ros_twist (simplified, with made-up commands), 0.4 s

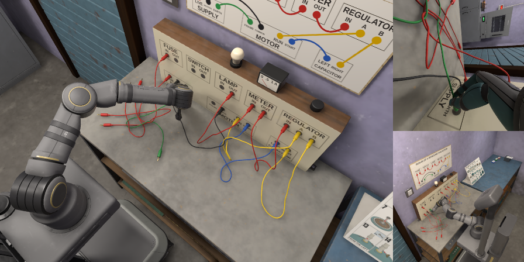R 641 38 874, 62 3 -78, -5 100 0, 0, tips 13 31 105, 13 48 107, 5 36 62. Base. Camera 144 -451 1739, 39 32 -86, 62 -78 0

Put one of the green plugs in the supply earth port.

twist: {linear: {x: 0.021, y: 0.001, z: 0.003}, angular: {x: 0.00, y: 0.00, z: 0.00}}
gripper: {position: 0.000}
thumb: {thumb_x: 0.003, thumb_y: 0.030, thumb_z: -0.013}
index: {index_x: 0.006, index_y: -0.032, index_z: -0.014}
middle: {middle_x: 0.000, middle_y: 0.000, middle_z: -0.013}
cmd_vel: {linear: {x: 0.000, y: 0.000}, angular: {z: 0.000}}
